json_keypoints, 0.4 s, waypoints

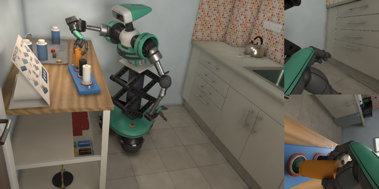R 573 64 999, 43 27 -86, -54 84 -1, 41, tips 15 18 124, 24 73 125, 6 74 125, -10 43 56, -22 42 51. L -112 350 433, -77 32 -55, 60 63 -48, 96, tips 15 12 123, 21 -106 124, 4 -106 125, -13 -107 122, -28 -104 102. Base. Camera 1308 1432 1532, -63 -62 -47, -74 66 12
{"right": {"points": [521.6, 31.7, 1102.6, 590.0, 37.8, 999.5, 557.0, 89.2, 998.8], "thumb": [15.4, 17.5, 124.2], "index": [24.1, 73.3, 125.4], "middle": [6.1, 73.8, 125.0], "ring": [-10.1, 43.2, 55.8], "little": [-21.8, 41.7, 50.6]}, "left": {"points": [-19.3, 312.5, 499.2, -77.1, 387.2, 405.1, -147.0, 313.5, 461.1], "thumb": [15.1, 12.0, 123.1], "index": [21.1, -105.7, 124.2], "middle": [4.0, -106.2, 125.3], "ring": [-12.5, -106.9, 121.5], "little": [-28.1, -104.4, 102.2]}, "base": [0.0, 0.0, 0.000]}

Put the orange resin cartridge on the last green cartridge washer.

{"right": {"points": [518.7, 35.4, 1089.5, 580.2, 46.8, 984.5, 555.1, 85.8, 984.3], "thumb": [15.4, 39.5, 119.2], "index": [22.9, 62.8, 123.1], "middle": [6.0, 63.2, 122.0], "ring": [-10.4, 42.6, 56.1], "little": [-21.4, 41.7, 50.5]}, "left": {"points": [-19.5, 312.6, 499.1, -77.2, 387.2, 405.0, -147.2, 313.6, 461.1]}}
